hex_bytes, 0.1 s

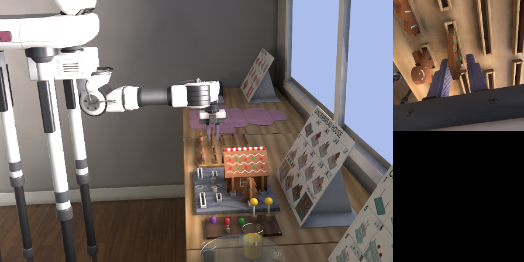R 47 674 2049, 0 100 1, 100 0 3, 25. Base. Camera 1529, -1 30 95, 100 4 0

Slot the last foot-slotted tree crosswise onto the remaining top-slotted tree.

800800800800800800D4E800800800
